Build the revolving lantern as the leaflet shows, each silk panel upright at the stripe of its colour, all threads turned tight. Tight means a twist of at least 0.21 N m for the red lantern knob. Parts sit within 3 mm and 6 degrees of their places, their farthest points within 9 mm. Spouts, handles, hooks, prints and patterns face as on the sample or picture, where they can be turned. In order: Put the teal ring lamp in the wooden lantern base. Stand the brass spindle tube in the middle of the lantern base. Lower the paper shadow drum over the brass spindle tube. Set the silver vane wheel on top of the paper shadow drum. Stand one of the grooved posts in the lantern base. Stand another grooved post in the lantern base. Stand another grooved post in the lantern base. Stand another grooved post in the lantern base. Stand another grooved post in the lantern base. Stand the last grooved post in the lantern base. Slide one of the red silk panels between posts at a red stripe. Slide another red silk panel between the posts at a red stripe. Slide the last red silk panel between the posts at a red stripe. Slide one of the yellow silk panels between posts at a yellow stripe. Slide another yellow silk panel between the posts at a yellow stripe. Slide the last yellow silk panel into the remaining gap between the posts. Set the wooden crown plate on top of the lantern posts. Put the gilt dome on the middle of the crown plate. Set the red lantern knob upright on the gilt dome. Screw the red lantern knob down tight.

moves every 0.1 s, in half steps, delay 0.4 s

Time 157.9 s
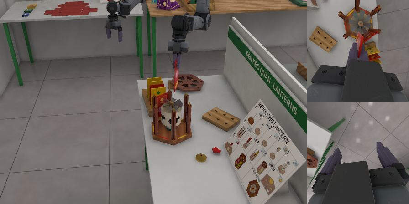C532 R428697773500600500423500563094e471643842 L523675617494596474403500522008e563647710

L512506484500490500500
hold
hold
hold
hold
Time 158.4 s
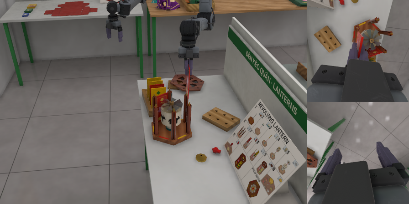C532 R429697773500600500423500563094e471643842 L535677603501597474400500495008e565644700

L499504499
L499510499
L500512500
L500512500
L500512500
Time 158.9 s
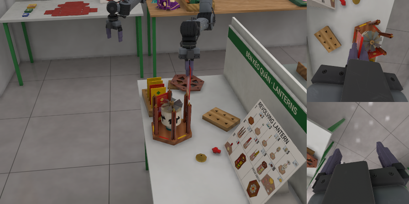C532 R428697773500600500423500563094e471643842 L535677602502596474400500494008e566644699

L500510500
L500510500
L500510500
L499512501
L500512500
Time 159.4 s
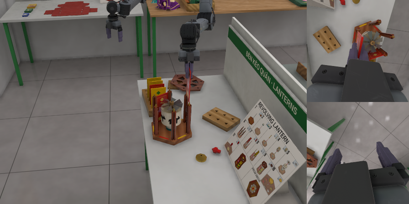C532 R428697773500600500423500563094e471643842 L535680602502596474400500494008e566644700

L500512500
L500510500
L500510500
L500510500
L500508500
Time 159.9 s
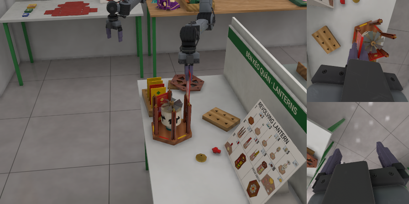C532 R428697773500600500423500563094e471643842 L535684602502596474400500494008e566644700

hold
hold
hold
L500522500
L500548500
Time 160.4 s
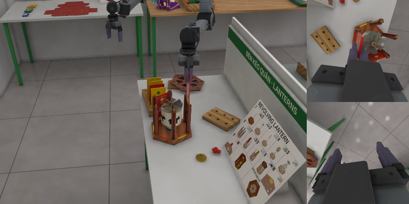C532 R428697773500600500423500563094e471643842 L535686602502596474400500494008e566644701

L501564501
L500572500
L500576500
L500576500
L500574500
L499572501
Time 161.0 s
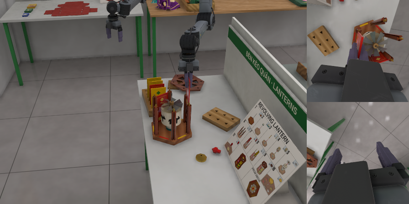C532 R428697773500600500423500563094e471643842 L535695602502596474400500494008e566644701

L499566501
L500556500
L501538499
L500522500499500501508
L500510500
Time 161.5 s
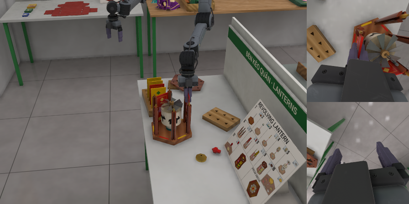C532 R428697773500600500423500563094e471643842 L535716602502596474400500494008e564644700

hold
hold
hold
hold
hold
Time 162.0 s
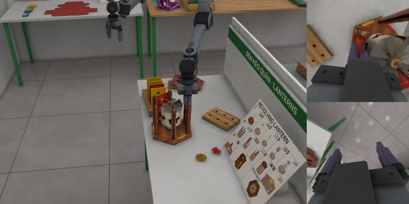C532 R428697773500600500423500563094e471643842 L535726602501596473400500494008e562643698

hold
L500474500
L500446500
L500428500
L497424503501502499509
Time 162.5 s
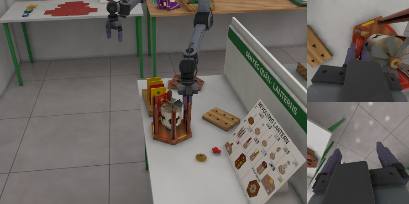C532 R428697773500600500423500563094e471643842 L535726602501596473400500494016e562643698

L489436512501512499500
L480454526500522500500
L470476538500528500500
L464490544500534500500
L462496545500536500500
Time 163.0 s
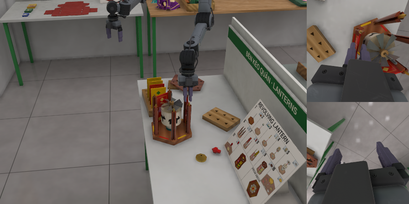C532 R428697773500600500423500563094e471643842 L535711602501596473400500495016e565644701

L464500546500536500500
L464500546501538499500
L464500546503538500500
L464500544501536501500
L464502546500536500500
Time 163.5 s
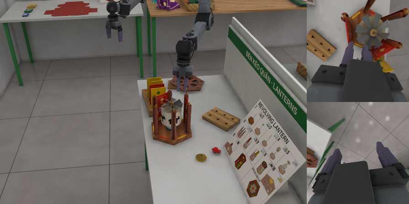C532 R428697773500600500423500563094e471643842 L527704612494596474403500522025e565647710

L464502546500536500500
L464504546501536501500
L464506546500536500500
L464510549500536500500
L465514548500538500500
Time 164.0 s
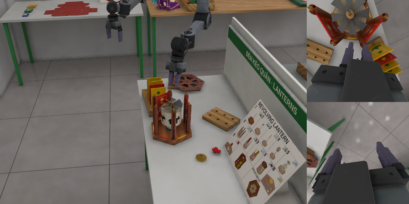C532 R428697773500600500423500563094e471643842 L518704624486596477415500552025e564649718

L464518546500538500500
L464520546501536499500
L465520548503536500500
L465522548501536501500
L468520545500534500500
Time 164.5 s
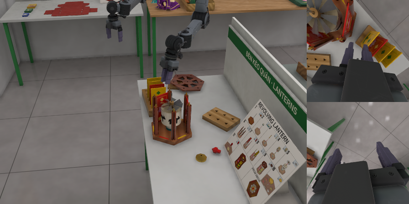C532 R428697773500600500423500563094e471643842 L507706638479596484441500581025e562649725

L476516536500528500500
L480510523500520500500
L489506512
hold
hold
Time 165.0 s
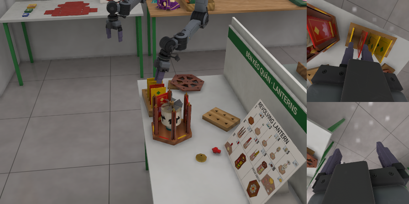C532 R428697773500600500423500563094e471643842 L497712651475597493472500596025e561649727

hold
L501524499501500501496
L502550496
L503564497
L500562500
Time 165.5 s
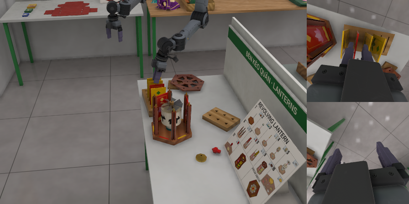C532 R428697773500600500423500563094e471643842 L495714655475597495481500598025e561649727

L500548500
L500530500
L500514500
hold
hold
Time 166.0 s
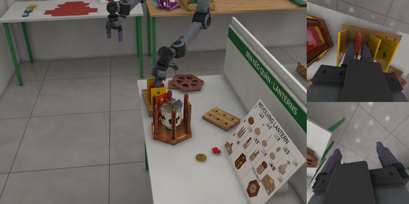C532 R428697773500600500423500563094e471643842 L495728654475597496481499598021e564649722

hold
L500500500500500500494
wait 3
L500500500500500500494
L500500500500500500495
L500500500500500500496
L500500500500500500497
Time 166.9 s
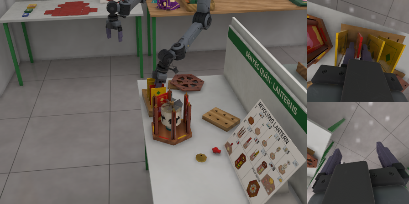C532 R428697773500600500423500563094e471643842 L495730654474597496481499598018e564649720

hold
L500500500500500500497
hold
hold
L500478500
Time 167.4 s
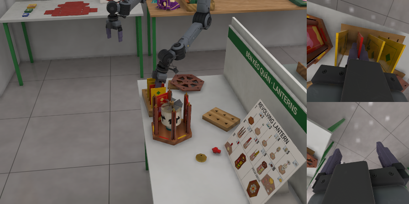C532 R428697773500600500423500563094e471643842 L495730654474597496481499598008e564649720

L500456500
L500448500
L500446500
L501444501
L507448505500498500500
L536466513500486500500
L568486522500474500500
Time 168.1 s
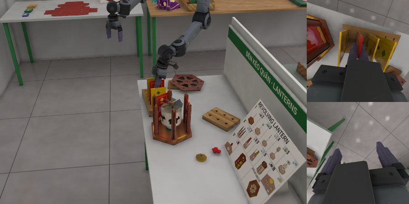C532 R428697773500600500423500563094e471643842 L495723654474596495481500598008e564649723

L588498528500468500500
L595500524500466500500
L600500515500464500500
L603502509500464500500
L603502498500464500500
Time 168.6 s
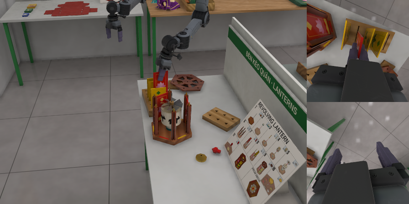C532 R428697773500600500423500563094e471643842 L503711657475596493471500596008e564650734

L601500486500464500500
L599500475500464497500
L596500466500464497500
L591500455500462500500
L583500443500464500500
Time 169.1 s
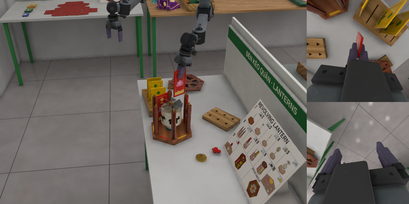C532 R429697773500600500423500563094e471643842 L531712660478596485440499580008e571647751

L569498430500464500500
L555498418499464499500
L534500410499464499500
L516500407501464499500
L490498406500464500500
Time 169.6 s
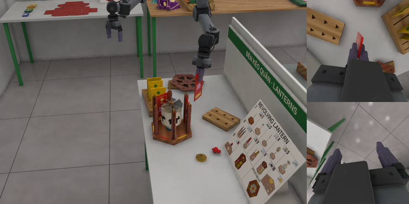C532 R428697773500600500423500563094e471643842 L557712650485596478416499555008e566648748

L475498410499466499500
L471500432499472499500
L475498455500480500500
L487500480500490500500
hold
